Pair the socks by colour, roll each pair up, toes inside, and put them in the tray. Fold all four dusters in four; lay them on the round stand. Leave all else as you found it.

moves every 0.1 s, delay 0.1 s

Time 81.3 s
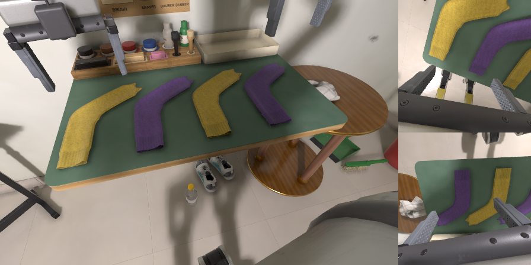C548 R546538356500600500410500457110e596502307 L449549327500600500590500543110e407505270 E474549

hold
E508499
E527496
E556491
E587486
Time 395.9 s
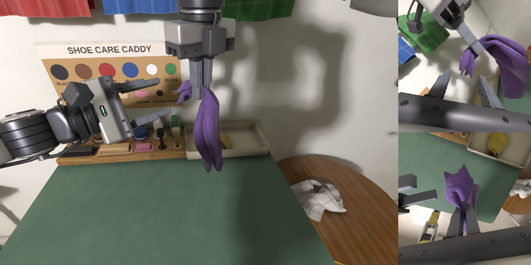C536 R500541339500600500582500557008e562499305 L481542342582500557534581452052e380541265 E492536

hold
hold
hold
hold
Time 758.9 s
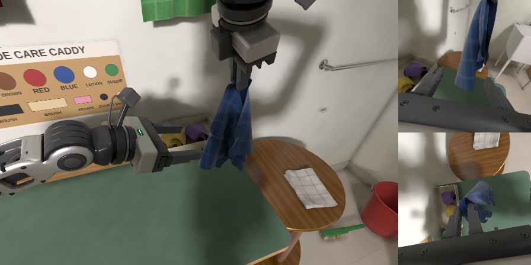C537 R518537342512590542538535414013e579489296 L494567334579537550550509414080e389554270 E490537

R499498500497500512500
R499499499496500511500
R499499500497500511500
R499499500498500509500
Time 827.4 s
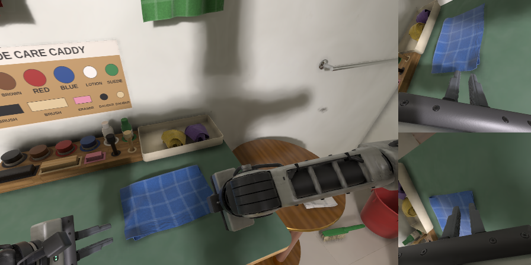C537 R510608323483585549528552419018e590551303 L448607304547563562526557422018e370548228 E490537

R500499499499500500500
hold
hold
R500498502500498499526 L501498501499498499526
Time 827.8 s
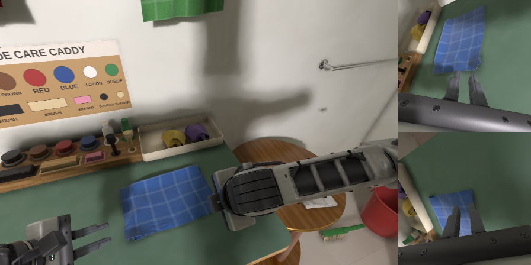C537 R510607323483586548528551419018e591550303 L448606304547563562526557422018e369547227 E490537

R500495503500496498500 L502496501497495499500
R500493505499493498500 L504493501495491499500
R500492506499491497500e504487501 L506491502494489499500
R500492507499490497500e503485501 L506491503494488498500e503506515
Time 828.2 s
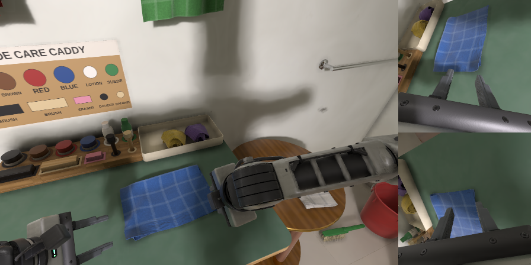C537 R510606324482587547534550420044e591548303 L449605304543565563532554422044e370548228 E490537

R500492508498489497500e502486500 L507492504493487498500
R499492508498489496500e504490500 L508492504493487498500
R499492508499489496500e501490501 L509492504493487498500
R498493508499489497500e500490501 L509493503493487498500
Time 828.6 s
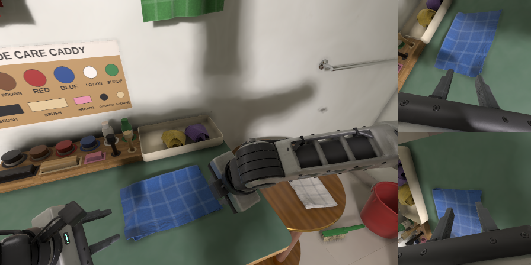C537 R510602327479589542549546426044e592543304 L452601306533570563548545425044e371552236 E490537

R498494509498489497500e499492501 L510493504493487498500
R498495509498489497500 L510495505493487498500
R498495509499489497500 L510496505493487499500
R497497509499489496500 L511498505493487499500
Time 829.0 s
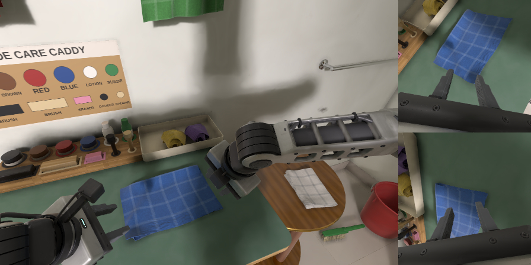C537 R509599331477591536563542434044e592539304 L456598307523576561564535432044e376558248 E490537

R497498509498489496500 L511498505493487498500
R497499510498489497500 L511499505493487498500
R496500510499489497500 L512501505493487498500
R495501511499488496500 L514502506493487498500
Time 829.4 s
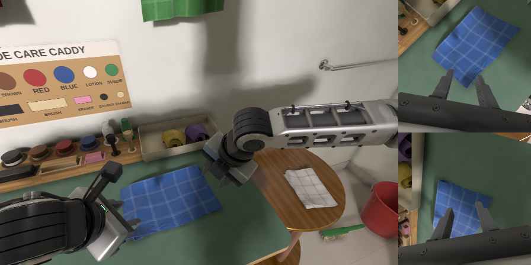C537 R508598335477593530575537445044e591537305 L461597309513582556577527442044e385563260 E490537

R495501512498488496500 L514502506493487498500
R494501513498488496500 L515501506493487498500
R494501514499488496500 L517501507493487498500
R493502515499488496500 L518502507493487498500
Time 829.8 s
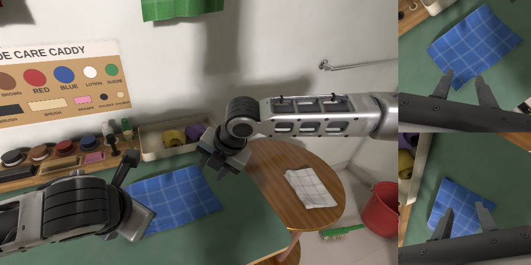C537 R506599340477595523586531459044e587536308 L467598312505587548588519457044e396568270 E490537

R493502515498488497500 L518503507493487498500
R493502515498487497500 L518503508493487498500e525498519
R493503515499487496500 L519503509493487498500e524491521
R493503514499488496500 L520503509493487498500e524489520
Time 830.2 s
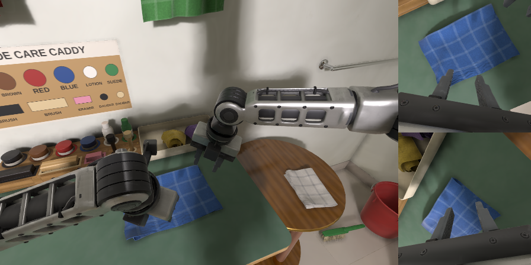C537 R503600347479596517593525475044e580536311 L475599315499592539596512473044e408569279 E490537

R494503513498488496500 L521503508493487498500e524489518
R495503513498488496500 L521503508493487498500e523488516
R494504512499488496500 L520504509493487498500e523488515
R495504510499488496500 L520504509493487498500e522488513
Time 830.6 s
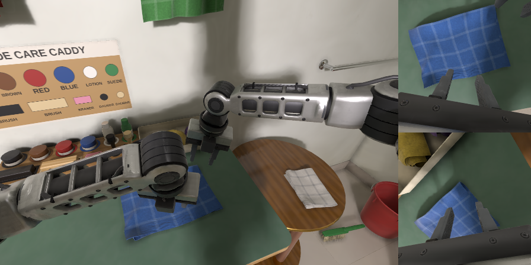C537 R500601354483598510598518494044e570537314 L485601319494596527600507495044e421563288 E490537

R495505509499488497500 L521504509493487498500e523490511
R496506507499487496500 L521506510493487498500e524494508
R497508505498487496500 L521509510493488497500e527499506
R497512505498487496500 L522512511493488497500
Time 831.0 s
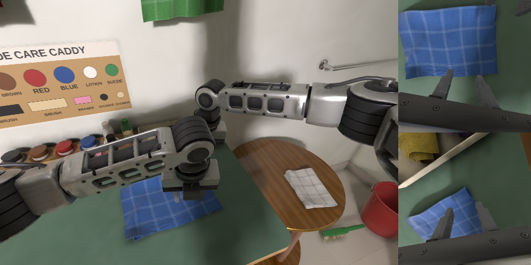C537 R498603357486599505599513510044e565538315 L493603323493598516599506512044e429560292 E490537

R497515504498487496500 L522515511493487498500
R496517503499487496500 L522517511494487498500
R497517502499488496500 L521517510495488498500
R498514501499491497500 L516514508496491498500
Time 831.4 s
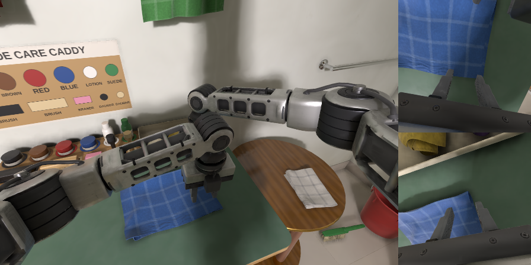C537 R496609359492600500595508529044e557541316 L503609327494600504595505530044e442562292 E490537

R498509501499494498500 L511510506497494499500
R499505501500497499500 L506505503
L502502501
R501500500500500500500 L500500500500500500500
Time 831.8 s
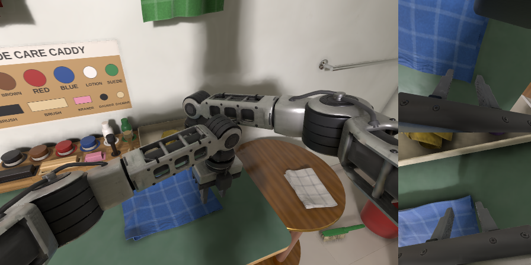C537 R496614359495600498592505539044e553543316 L508614330495600498592505539044e450562292 E490537

hold
hold
R499501500 L500501500
R499503500 L500503500500500499500
R499504499500499500500e497497501 L500505500
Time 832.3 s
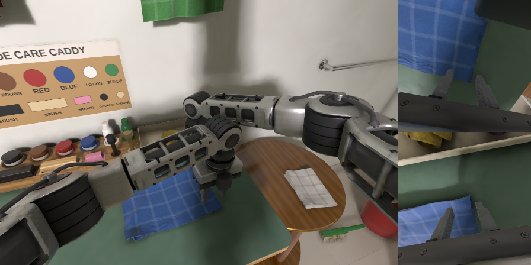C537 R496614359495600498592505539044e553543316 L508614330495600498592505539044e450562292 E490537

R500505498500499499500e497496501 L500505499500499499500
R500506498501499499500 L501506499
R500507498 L500506500
R500507499500499500500 L500507500500499500500
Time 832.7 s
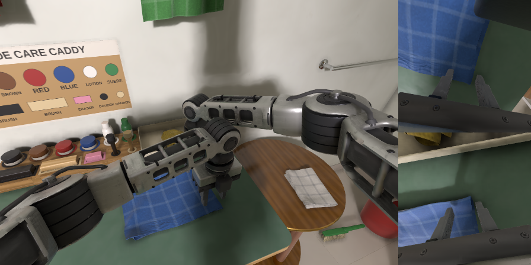C537 R495616359496600498591504540044e552543316 L508616330497600498592504540044e450563291 E490537

R500507500 L500507499
R500507500 L501507499
R500506500 L501506500
R500505500500500499500 L500505500
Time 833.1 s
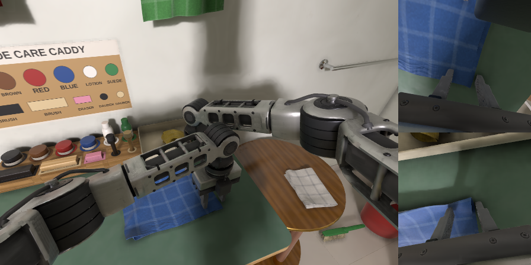C537 R496619358496600498591504541044e552544315 L508619330496600498591504541044e450565291 E490537

R500503500 L500503500
L499502500
R500503500
hold
R500503499500500500500
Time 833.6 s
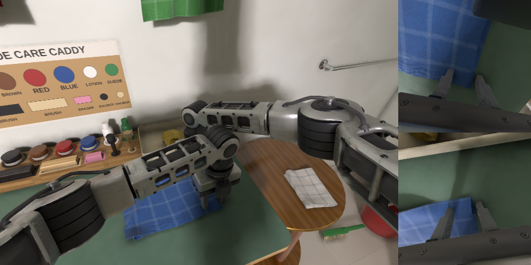C537 R495620359497600498591503541044e551545316 L508620330496600498591504541044e450565291 E490537

hold
hold
hold
R499503499500500500497 L499503500500500499497
R499504499
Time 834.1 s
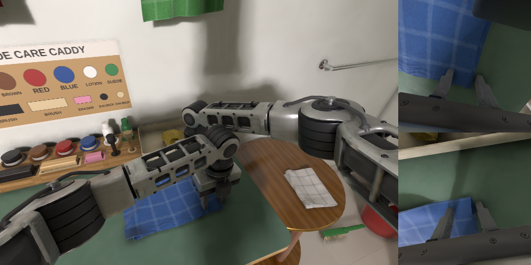C537 R495620358497600499591503541044e551545316 L508620330497600498591504541044e450565291 E490537

L498504500500500500497
R499504499499500500497
L498504500500500500497
R499504499500500499497
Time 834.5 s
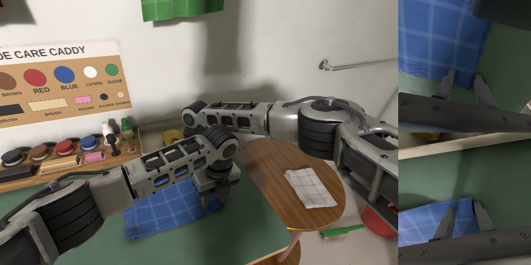C537 R495620358496600498591504541038e551545316 L508620330496600498591504541036e450565291 E490537

R498504499 L499504500500499499497
R499504499500500500497 L498504500
R498504499 L498504500500500500497
R499504499499500500497
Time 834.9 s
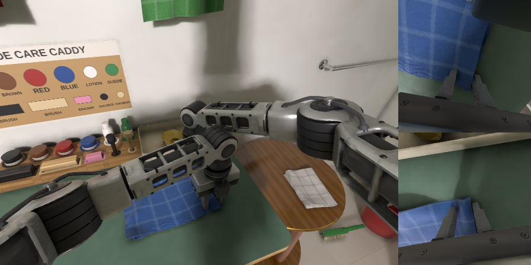C537 R494620358497600499591504541032e550545316 L507620329497600498591504541030e449566291 E490537

L498504500500500500497
R499504499500500499497
L498504500500500499497
R499504499500500500497 L498504499
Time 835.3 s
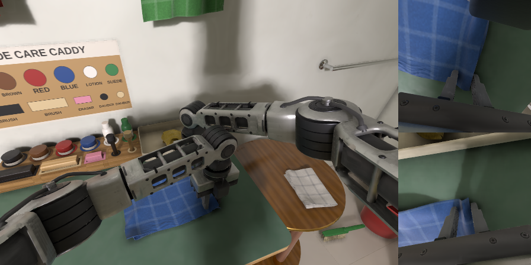C537 R494620358497600499591503541026e550545316 L507620329496600498591504541024e449566291 E490537

L498504499500500500497
R499504499500500500497
L498504500500500500497
R499504499499500499497
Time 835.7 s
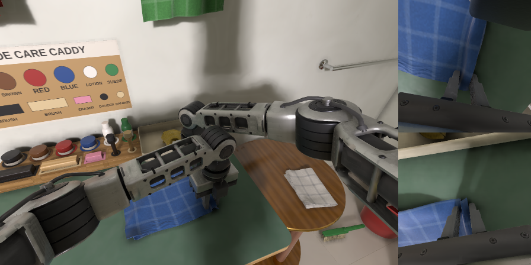C537 R493620358496600499591504541019e550545316 L506620329497600498591504541018e448566291 E490537

L499504500500499499497
R499504499500500500497 L498504499
L498504499500500500497
R499504499500500500497
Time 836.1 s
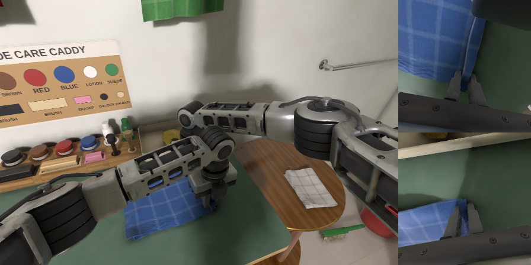C537 R493620357497600499591504541014e549545316 L506620329497600499591503541013e447566290 E490537

L498504499500500500497
R499504499499500500497
R498504498 L498504499499500500497
L497504499
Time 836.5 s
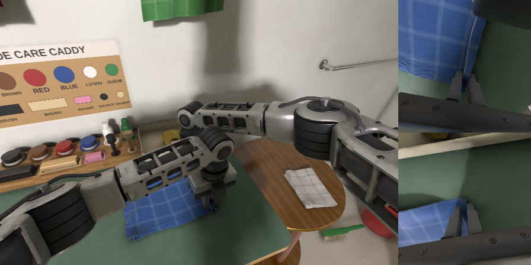C537 R492620357496600498591504541012e549545316 L506620329497600499591503541011e446566290 E490537

R498504498500500499500
R497504498 L497504499
R497504498
R498504498500500501497 L497504499
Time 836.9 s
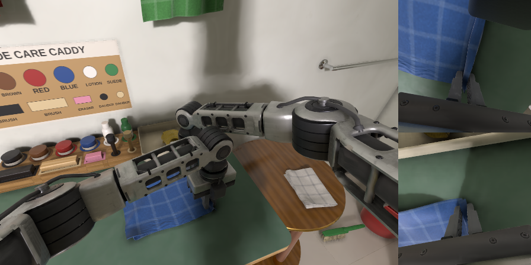C537 R492620357497600499591503541012e548545315 L505620328498600499591503541011e446567290 E490537

L497504499
R498504498499500500500
hold
hold
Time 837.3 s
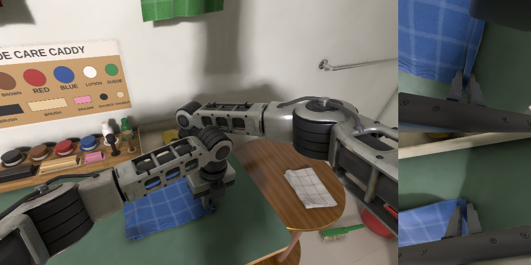C537 R492620357497600499591503541011e548545315 L505620328498600499591503541011e446567290 E490537

hold
R498502499500500500497 L497502499500500501497
R498499498 L497499499
R498496498 L497496499500499500500
R498492500500499500500 L498492499
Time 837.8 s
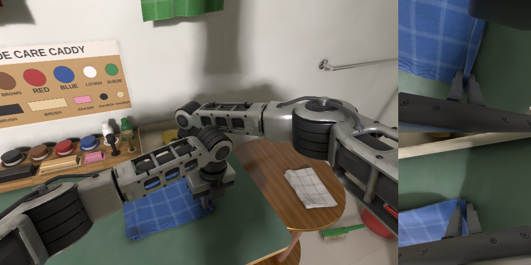C537 R491619356497600499591503541011e548545315 L505619328497600499591503541010e445567290 E490537

R498490500500499499500 L498490499500500499500
R498489500 L498489499e494494502
R498489500 L498489499500499499500e495493503
R498489499501500499500 L499490499
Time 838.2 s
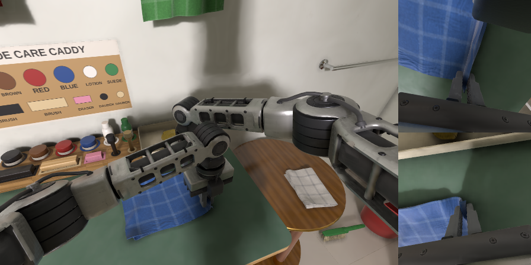C537 R491616356498600499591502542011e548543316 L504615328498600499591502541010e443565291 E490537

R498490499 L499491499
R499491500500499499500 L498491499
R499493500 L498492500501499500500
R499495500 L499494500
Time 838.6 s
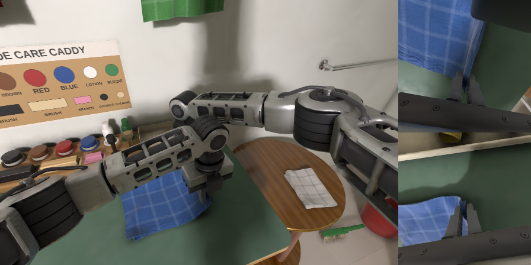C537 R490611356499600499591501542011e548541316 L503611327499600499591501542010e442564291 E490537

R499497500
hold
hold
R499494500500501500500 L499494499499501500500
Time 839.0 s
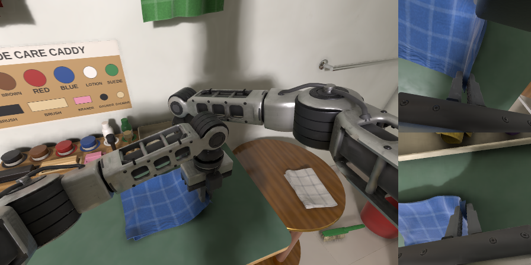C537 R489610356500600499590501543011e548540316 L503610327499600500590501543010e441563292 E490537

R499487500500502500500e502489500 L498487498499502500500
R499478500500503501500 L496479498500503500500
R499473500500504501500 L495473497500504501500e494483507
R500469499500504501500 L494469497499505502500e491473509
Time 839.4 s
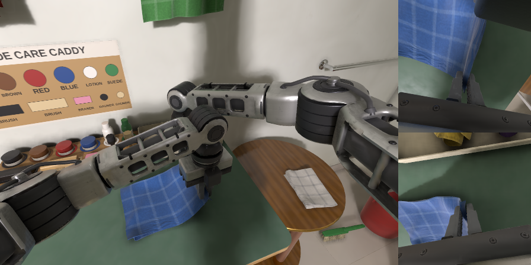C537 R489603356499600499592502539011e549535316 L501603327499600500592501540010e439559293 E490537

R499468499500504502500 L494468497499505502500e492466510
R499467500500505502500 L494467497499505501500e492463509
R500468499499507502500 L495468497498506501500e494463507
R501471499499509502500 L496471498499509502500e495467504
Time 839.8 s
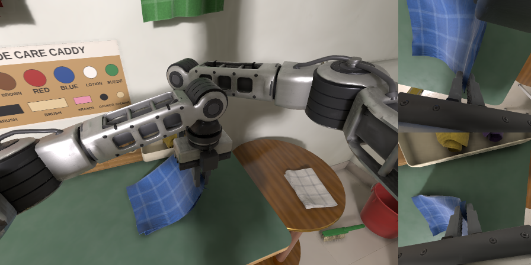C537 R489589355496600499594504533011e552528316 L499589326497600499595504532010e436544297 E490537

R502476499500511501500 L497476498500511502500e499472503
R504478500500513501500 L498479499500513502500e498474501
R507480500500513502500 L498480499501513502500e500479501
R510482500500513502500 L498482500501513502500
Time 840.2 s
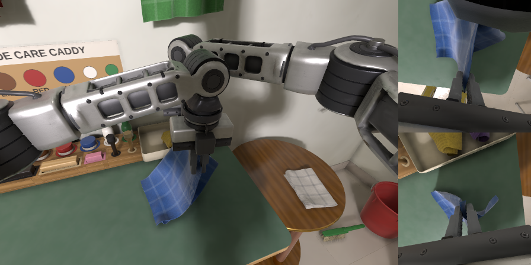C537 R490579355494600500598506518010e554524316 L498579325494600500598506518010e435535298 E490537

R512483500500513502500 L499483500501513501500e499478499
R513484499500513502500 L499483500501513501500
R515484499500514501500 L498483499501513502500
R516485499500514501500 L499486499500514502500e500484498
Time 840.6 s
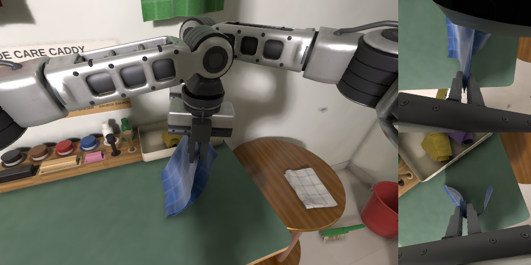C537 R495570355490600502599510496010e562519314 L497570325492600503600508496010e435525297 E490537

R517488499500513502500 L499488500500514502500e499481497
R518489499500513502497 L500489500501513502500e501486498
R518490498500513501497 L500490500501513502500e499492498
R518492497500513501500 L500492500501513501500
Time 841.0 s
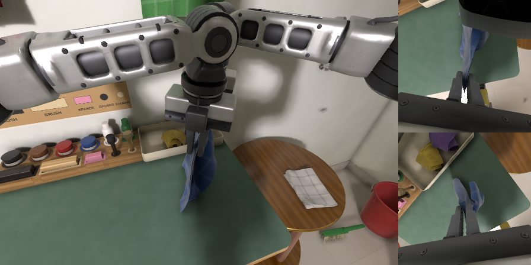C537 R502566354488599504597512478006e569518313 L497566325490599506597511478010e435520297 E490537

R518494497500513502500 L500494500501513501500
R518496497500513502500 L502495500501513501500
R519497496500513501500 L503496499502513501500
R521497494500513501505e521495490 L506497499502513501500
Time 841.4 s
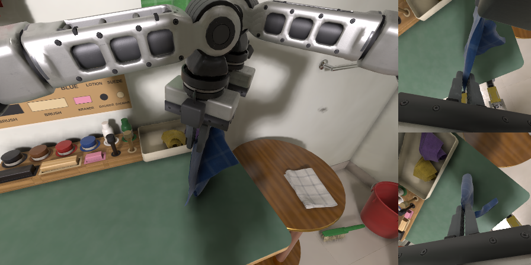C537 R510563353487599507590515459005e577517310 L497563325490599509590513459010e435518296 E490537

R523497493501514501500 L509498499502513501500
R525498492501514501500 L513498499502513501500
R526498490501513501500 L514498498502513500500
R527498489501513500500 L515498498501513500500
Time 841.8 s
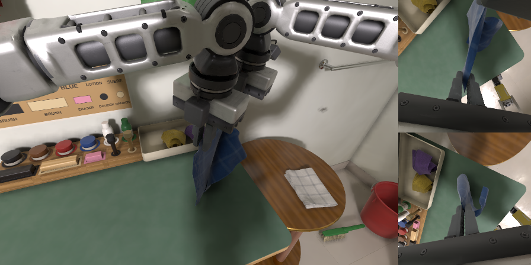C537 R521561349487599511578517440005e590516304 L501561324491599515579516441010e438517296 E490537

R527498489501514500500 L516498498501513501500
R527499488500514501500 L517498499502513501500
R526499487500513501500 L517498498502513500500
R524498486501513501500 L516499498502513500500
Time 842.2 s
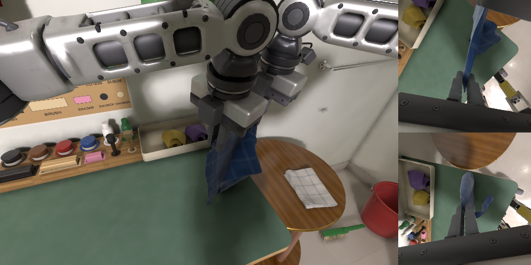C537 R531561344488598514566518427005e598516298 L508561323493598518567518428010e442517297 E490537

R523499486501513501500 L515499498502514500500
R521500485501513501500 L513499498502513500500
R519500486501513501500 L512500499501513500500e505496499
R517501486501513500500 L511502499501513501500e505497499
